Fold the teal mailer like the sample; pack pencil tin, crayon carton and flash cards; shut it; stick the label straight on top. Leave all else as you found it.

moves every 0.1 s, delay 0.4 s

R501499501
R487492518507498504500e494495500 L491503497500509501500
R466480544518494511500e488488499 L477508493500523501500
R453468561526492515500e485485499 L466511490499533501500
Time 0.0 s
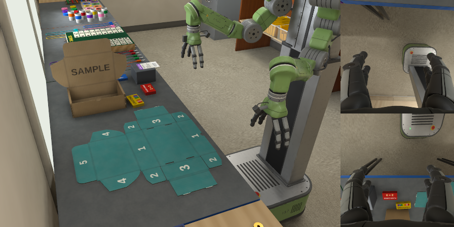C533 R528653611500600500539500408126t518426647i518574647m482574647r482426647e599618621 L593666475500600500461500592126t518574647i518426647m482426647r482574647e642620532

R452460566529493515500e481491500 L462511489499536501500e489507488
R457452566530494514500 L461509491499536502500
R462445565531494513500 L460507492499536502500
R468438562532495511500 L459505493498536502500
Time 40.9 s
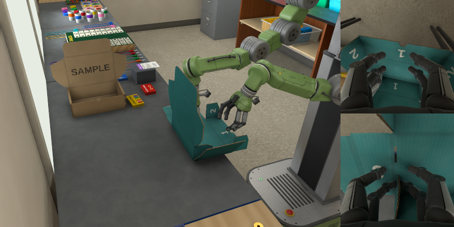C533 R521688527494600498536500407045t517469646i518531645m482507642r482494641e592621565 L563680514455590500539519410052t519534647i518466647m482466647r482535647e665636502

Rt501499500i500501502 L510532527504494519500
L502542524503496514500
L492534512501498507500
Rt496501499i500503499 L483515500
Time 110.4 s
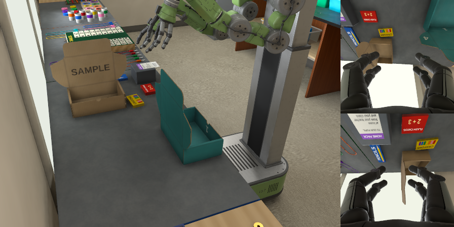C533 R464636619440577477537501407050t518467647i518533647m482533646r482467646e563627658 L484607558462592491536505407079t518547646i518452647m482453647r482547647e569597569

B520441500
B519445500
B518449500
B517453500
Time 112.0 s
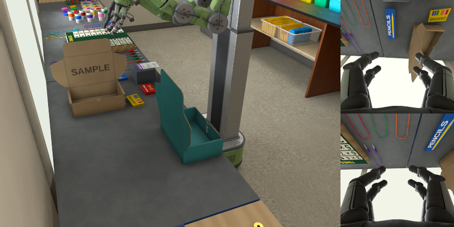C533 R411636679440577477537500407050t518467647i518533647m482533646r482467646e512627718 L432607619462592490536505407079t518547646i518452647m482453647r482547647e517597629

L494523506501500496500
L489546510502500491500
L487557511502500489500
L487555511502501490500
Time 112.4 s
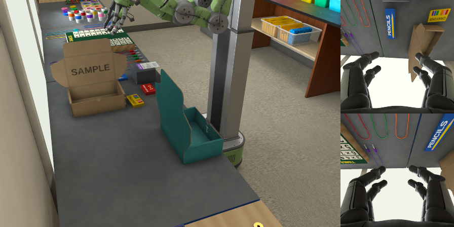C533 R412636679440577477537501407050t518467647i518533647m482533646r482467646e511627718 L433607618462592491536505407079t518547646i518452647m482453647r482547647e517597629

L488556511503501490500
L488556511503500490500
L488556512502500490500
L487556512502501490500
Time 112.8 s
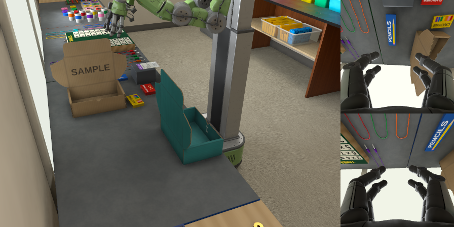C533 R412636679440577477537501407050t518467647i518533647m482533646r482467646e511627718 L428622622471596493536504407079t518547646i518452647m482453647r482547647e514600629

L487556511503501490500
L488553510503500491500
L493533506501500495500
hold
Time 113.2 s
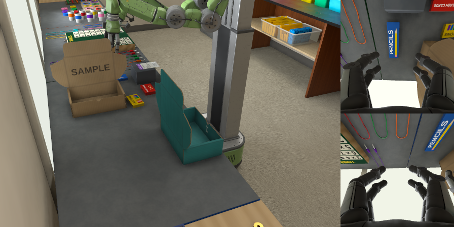C533 R412636679440577477537501407050t518467647i518533647m482533646r482467646e511627718 L423647626487599496536501407079t518547646i518452647m482453647r482547647e506604630

L501499500500500501500
L502498500
L501502500
L500515499500499500500
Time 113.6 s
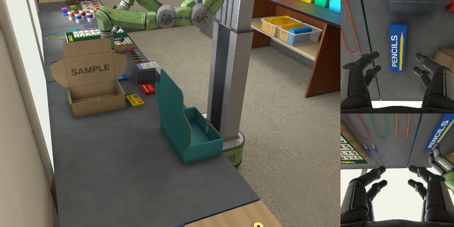C533 R411636679440577477537501407050t518467647i518533647m482533646r482467646e512627718 L418667631501600500536500407079t518547646i518452647m482453647r482547647e496604631

L498528498
L499532497500499500500
L500529498
L501525499500499501500
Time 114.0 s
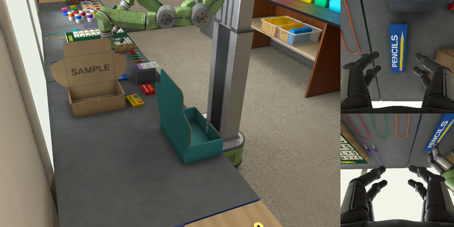C533 R412636679440577477537501407050t518467647i518533647m482533646r482467646e512627718 L419667631500600500536500407079t518547646i518452647m482453647r482547647e496604631

L501520499
L502517500
L502514500
L501508500
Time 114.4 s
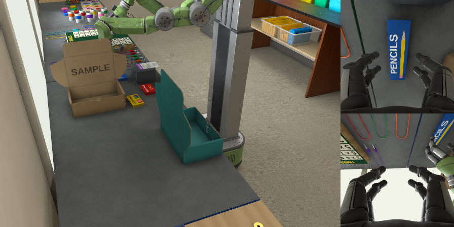C533 R411636679440577477537501407050t518467647i518533647m482533646r482467646e512627718 L418680630501600500537499407079t518547646i518452647m482453647r482547647e494607631

hold
hold
hold
Lt500495500i500505500m500505500r500495500
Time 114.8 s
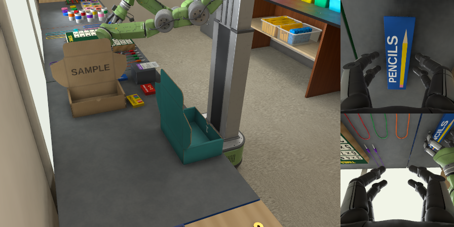C533 R412636679440577477537501407050t518467647i518533647m482533646r482467646e512627718 L418688630500600500537500407079t518547646i518452647m482453647r482547647e493609631

hold
Lt500495500i500505500
Lt500495500i500505500m500505500r500495500
Lt500495500i500505500m500505500r500495500
Lt500495500i500505500m500505500r500495500
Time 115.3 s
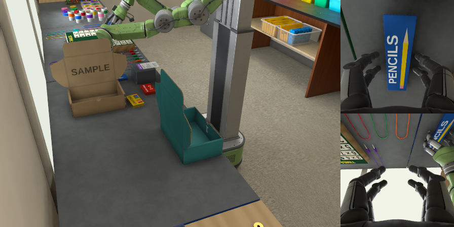C533 R412636679440577477537501407050t518467647i518533647m482533646r482467646e512627718 L417688630500600500537500407075t518545646i518454646m482454647r482546647e493609631

Lt500495500i500505500m500505500r500495500
Lt500495500i500505500m500505500r500495500
Lt500495500i500505500m500505500r500495500
Lt500495500i500505500m500505500r500495500
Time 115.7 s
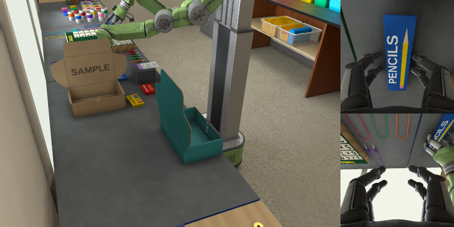C533 R412636679440577477537501407050t518467647i518533647m482533646r482467646e512627718 L417688630500600500537500407064t518539646i518459646m482458647r482541647e493609631

Lt500495500i500505500m500505500r500495500
Lt500501500i500500501m500505500r500495500
Lt500501500m500501500r500495500
Lt500499500i500501500m500501500r500499500
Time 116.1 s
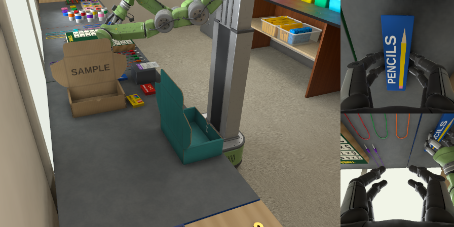C533 R412636679440577477537501407050t518467647i518533647m482533646r482467646e512627718 L417688630500600500537500407054t518533647i518464646m482463647r482536647e493609631

Lt500490498i500512498m500511498r500489498
Lt500483496i500522495m500522495r500479494
Lt500480494i500529492m500529492r500472491
Li500529492
Lr500474492
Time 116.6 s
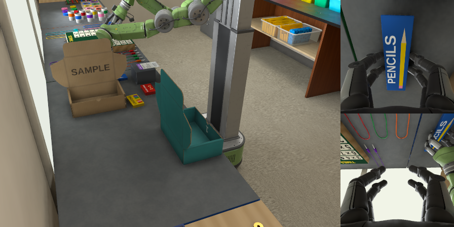C533 R412636679440577477537501407050t518467647i518533647m482533646r482467646e512627718 L417688630500600500537500407053t518533647i518464647m482464647r482533647e493609631

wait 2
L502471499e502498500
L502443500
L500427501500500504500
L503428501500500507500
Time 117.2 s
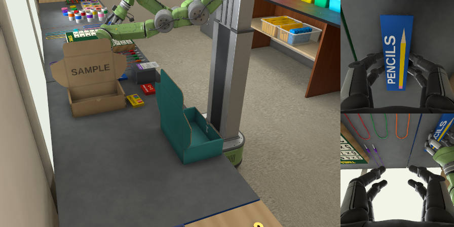C533 R412636679440577477537500407050t518467647i518533647m482533646r482467646e512627718 L417688630500600500537500407049t518530646i518465646m482466646r482531646e493609631

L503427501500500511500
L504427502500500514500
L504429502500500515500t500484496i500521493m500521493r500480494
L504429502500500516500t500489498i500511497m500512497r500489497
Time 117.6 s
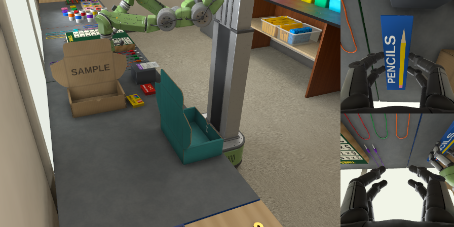C533 R412636679440577477537501407050t518467647i518533647m482533646r482467646e512626718 L418667630496600500538501407049t518531646i518466646m482466646r482531646e497607631

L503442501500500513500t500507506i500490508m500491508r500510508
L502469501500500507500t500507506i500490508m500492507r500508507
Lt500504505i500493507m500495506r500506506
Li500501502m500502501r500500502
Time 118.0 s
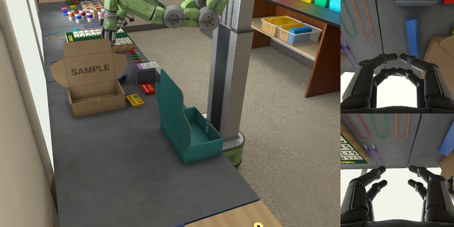C533 R412636679440577477537500407050t518467647i518533647m482533646r482467646e512626718 L418637630476597499537508407000t518510641i518494638m482493639r482506639e505604631

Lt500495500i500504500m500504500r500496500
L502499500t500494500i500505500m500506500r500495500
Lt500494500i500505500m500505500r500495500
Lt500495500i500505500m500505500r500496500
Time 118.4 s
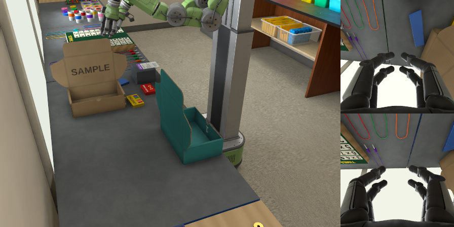C533 R412636679440577477537501407050t518467647i518533647m482533646r482467646e512626718 L418626631467594499536511407012t518514647i518486647m482486647r482513646e508601632

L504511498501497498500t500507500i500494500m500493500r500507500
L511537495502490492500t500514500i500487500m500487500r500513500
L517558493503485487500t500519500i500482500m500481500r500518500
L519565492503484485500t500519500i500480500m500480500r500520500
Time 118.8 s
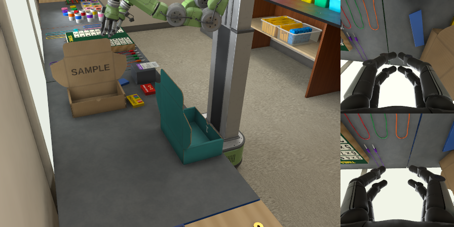C533 R412636679440577477537501407050t518467647i518533647m482533646r482467646e512626718 L418626631467594499536511407001t518508647i518491647m482492647r482508647e508601632

L519564491503483485500t500518500i500480500m500480500r500520500
L519564491503483485500t500518500i500480500m500480500r500520500
L516552493503486488500t500516500i500482500m500482500r500518500
L509526496502493494500
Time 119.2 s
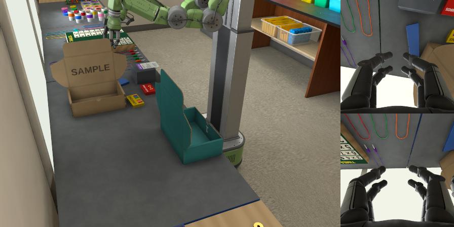C533 R412636679440577477537501407050t518467647i518533647m482533646r482467646e512626718 L423643629480598498551509414027t518523647i518479647m482479647r482521647e509605631

L504506499
L502499500500500500500
hold
hold
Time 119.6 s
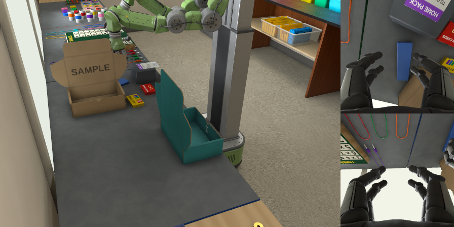C533 R412636679440577477537501407050t518467647i518533647m482533646r482467646e512626718 L430667626500600500569500427071t518544647i518457647m482457647r482543647e508609629

hold
hold
L500499499
hold
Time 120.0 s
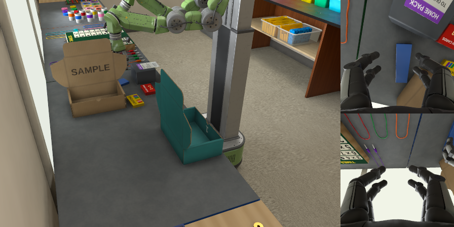C533 R412636679440577477537501407050t518467647i518533647m482533646r482467646e512626718 L431667626500600500569500428078t518547647i518453647m482453647r482547647e508610629

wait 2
L501513492
L502526484500499500500
L503532483
L502529486
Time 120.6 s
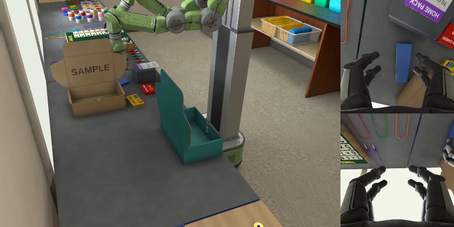C533 R412636679440577477537501407050t518467647i518533647m482533646r482467646e512626718 L431667625500600500569500428078t518547647i518453647m482453647r482547647e508609629

L502526491
L502522496
L502518499
L502515500
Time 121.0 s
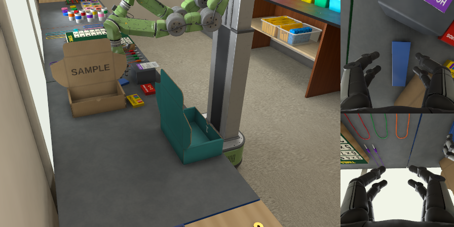C533 R412636679440577477537501407050t518467647i518533647m482533646r482467646e512626718 L431676621501600501570500428078t518547647i518453647m482453647r482547647e508613627

L501508500
hold
hold
hold
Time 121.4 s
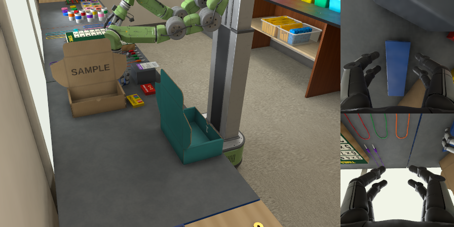C533 R412636679440577477537501407050t518467647i518533647m482533646r482467646e512626718 L431686618501600501570500428078t518547647i518453647m482453647r482547647e508617626

hold
Lt500495500i500504500m500505500r500495500
hold
Li500504500
Lt500496500i500505500m500505500r500495500
Lt500496500i500505500m500505500r500495500
Lt500496500i500505500m500505500r500495500
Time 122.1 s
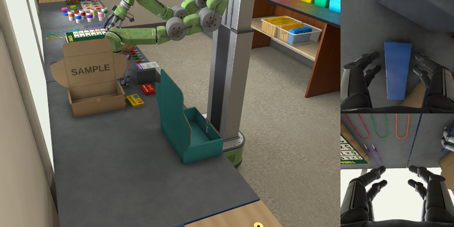C533 R412636679440577477537501407050t518467647i518533647m482533646r482467646e512626718 L431688618500600500570500428077t518546647i518453647m482453647r482547647e508617626

Lt500495500i500505500m500505500r500495500
Lt500495500i500505500m500505500r500495500
Lt500495500i500505500m500505500r500495500
Lt500494500i500505500m500505500r500495500
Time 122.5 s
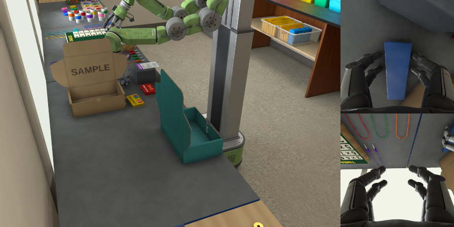C533 R412636679440577477537501407050t518467647i518533647m482533646r482467646e512626718 L431688618500600500570500428066t518540647i518458647m482458647r482542646e508617626

Lt500494500i500505500m500505500r500495500
Lt500499500i500501500m500505500r500495500
Lm500501500r500495500
Lt500497499i500502500m500502500r500499500
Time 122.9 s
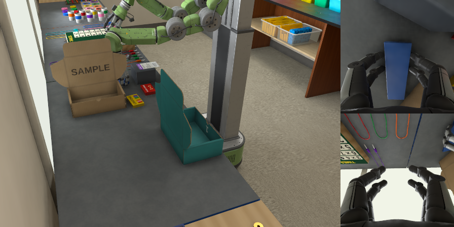C533 R412636679440577477537501407050t518467647i518533647m482533646r482467646e512626718 L431688618500600500570500428055t518535647i518463647m482463647r482537646e508617626

Lt500489498i500513498m500512498r500489498
Lt500482495i500523494m500523494r500479494
Lt500479493i500530491m500530491r500472491
Lr500474492
Lt500480494
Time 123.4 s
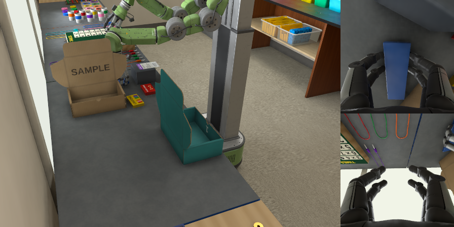C533 R412636679440577477537501407050t518467647i518533647m482533646r482467646e512626718 L431688618500600500570500428052t518533647i518464647m482465647r482533647e508617626

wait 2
L499472506
L496444511e497483505
Re499501500 L493427512499500504500e498477505
L494428509499500506500
L494427503499499509500
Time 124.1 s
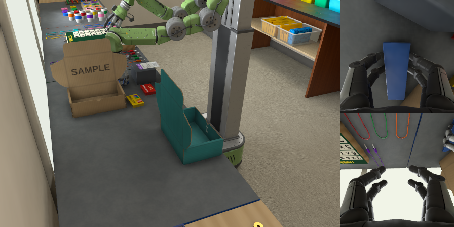C533 R412636679440577477537501407050t518467647i518533647m482533646r482467646e512626718 L431688618500600501570500428049t518530646i518466646m482466646r482531646e508617626

L495428497500500511500
L495427493500500512500
L496428491500500513500
L497428490499500514500
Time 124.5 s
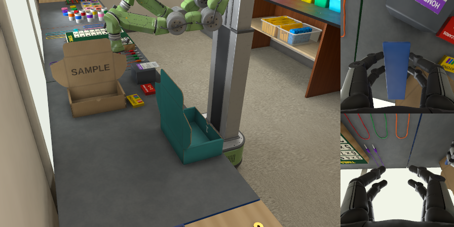C533 R412636679440577477537500407050t518467647i518533647m482533646r482467646e512626718 L429663622495600500570503428049t518530646i518466646m482466646r482531646e509609628

L498430488499499513500
L503432482499497513500
L509438473499495513500e505486490
L520452460498491511500e509497486
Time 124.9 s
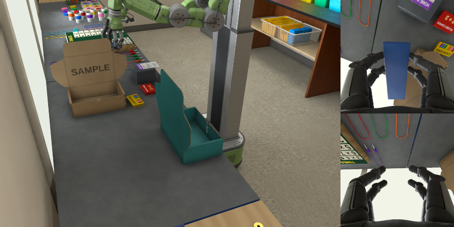C533 R412636679440577477537501407050t518467647i518533647m482533646r482467646e512626718 L426633620478598499568515428049t518530646i518466646m482466646r482531646e511600627

Re501497500 L529469449498488508500e512505482
Re502493501 L536483443498486505500e515511481
Re501494501 L539493441499485503500e516513480
L540499441499484502500
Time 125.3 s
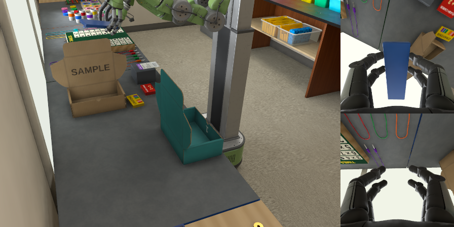C533 R412636679440577477537500407050t518467647i518533647m482533646r482467646e512627718 L426605612460591496567527431049t518530646i518466646m482466646r482531646e514592624

L540499441498484502500
L539500442498484502500
L539500441499484502500
L540499441499484502500
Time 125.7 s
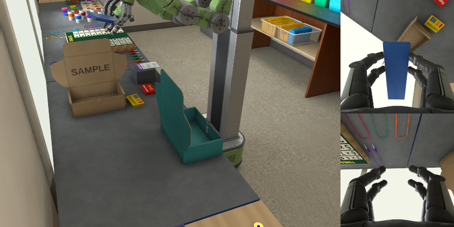C533 R412636679440577477537501407050t518467647i518533647m482533646r482467646e512626718 L440596589453587486576532444049t518530646i518466646m482466646r482531646e520596617

L540499442498484502500
L539499442498484502500
L539499442498483502500
L539499442498484502500
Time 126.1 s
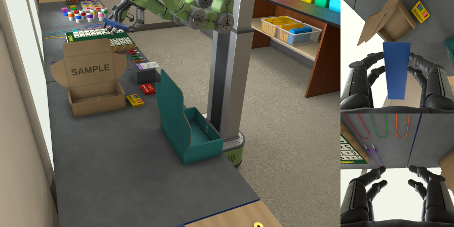C533 R412636679440577477537501407050t518467647i518533647m482533646r482467646e512625718 L456596564455585474586534462049t518530646i518466646m482466646r482531646e528599609

L539500442498484502500
L539499442498484503500
L539499442498484503500
L540503444499484502500
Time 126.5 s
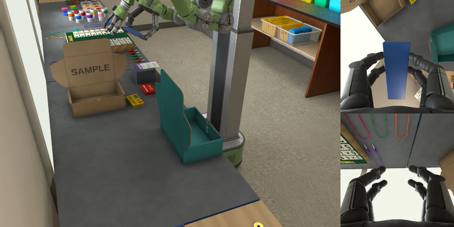C533 R412636679440577477537501407050t518467647i518533647m482533646r482467646e512625718 L472595539459583463591537482049t518530646i518466646m482466646r482531646e534599601

L542510448501485500500
L544524461506488498500
L545537476510491496500
L542549494514496493500
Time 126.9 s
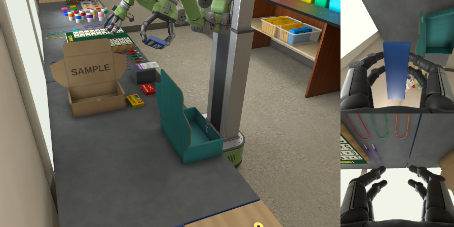C533 R412636679440577477537501407050t518467647i518533647m482533646r482467646e512625718 L489596514466581453592540502049t518530646i518466646m482466646r482531646e539599591

L537555508517499492500
L532558515518501492500
L528560517518501493500
L522563518517500493500
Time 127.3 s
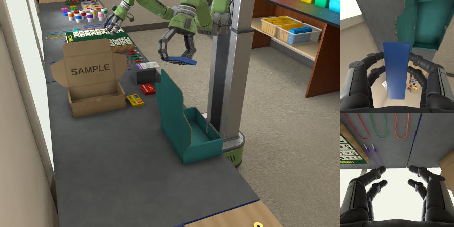C533 R412636678440577477537501407050t518467647i518533647m482533646r482467646e512625718 L508605497476586456590537522049t518530646i518466646m482466646r482531646e545598582

L513565517515498494500
L497564515511496496500
L484559513507494498500
L486537508503496499500
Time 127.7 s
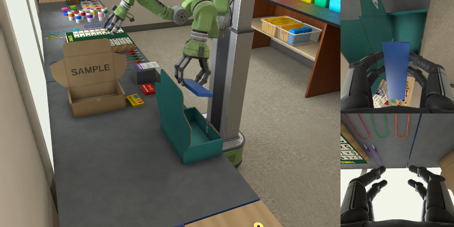C533 R412636679440577477537501407050t518467647i518533647m482533646r482467646e512625718 L522630502485597479594520529049t518530646i518466646m482466646r482531646e550602583

L494512504
hold
hold
hold
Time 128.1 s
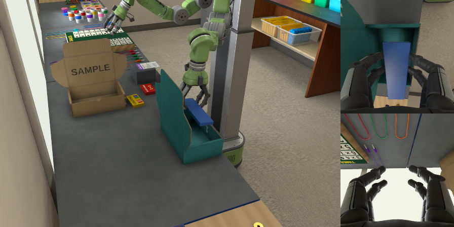C533 R412636679440577477537501407050t518467647i518533647m482533646r482467646e512625718 L522658508492600496593509536049t518530646i518466646m482466646r482531646e549610583

hold
L500498501
hold
L500498502
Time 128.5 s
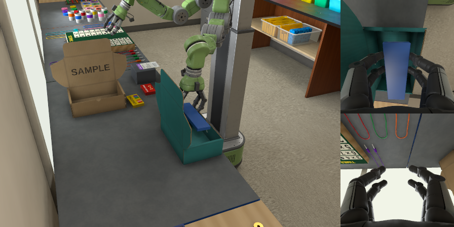C533 R412636679440577477537501407050t518467647i518533647m482533646r482467646e512625718 L521661509492600497592509537049t518530646i518466646m482466646r482531646e548611584

hold
hold
hold
L495516498501500499500
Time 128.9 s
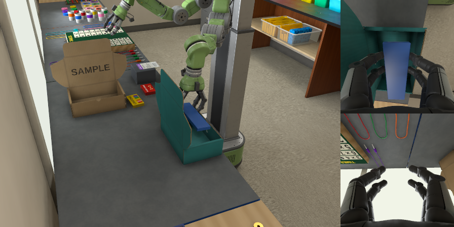C533 R412636679440577477537501407050t518467647i518533647m482533646r482467646e512625718 L520661509492600497592509537049t518530646i518466646m482466646r482531646e548611584

L489534496501499497500
L489542496501500497500
L493538498500500498500
L497534500500500498500
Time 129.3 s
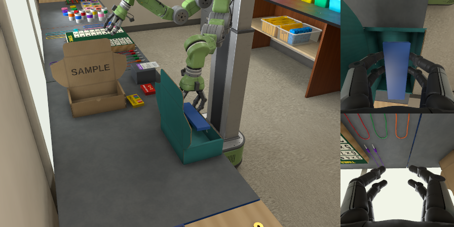C533 R412636679440577477537501407050t518467647i518533647m482533646r482467646e512625718 L520661509492600497592509537049t518530646i518466646m482466646r482531646e548611584

L499529501
L500522502
L500515501
L500508501
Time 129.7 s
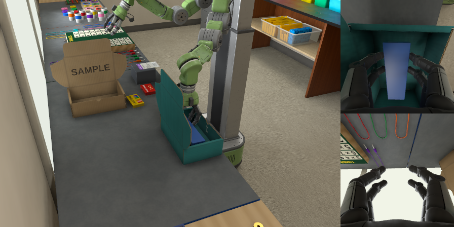C533 R412636678440577477537501407050t518467647i518533647m482533646r482467646e512625718 L516678507496600499592504538049t518530646i518466646m482466646r482531646e545615581

hold
hold
hold
hold
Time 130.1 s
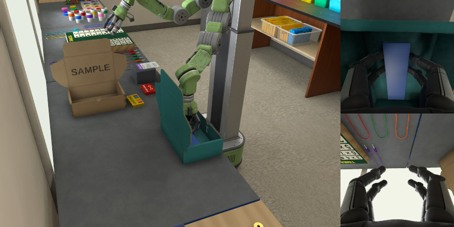C533 R412636679440577477537501407050t518467647i518533647m482533646r482467646e512625718 L516687507497600499593503538049t518530646i518466646m482466646r482531646e544618580

Lt500490498i500515497m500515497r500487497
Lt500501500i500501500m500501500r500499500
Li500499500m500499500r500501500
Lt500501500i500498500m500498500r500501500
Lt500501500i500498500m500498500r500502500
Lt500502500i500498500m500498500r500503500
Lt500508500i500494500m500494500r500507500
Li500495500m500495500
Lt500505500i500498500m500498500
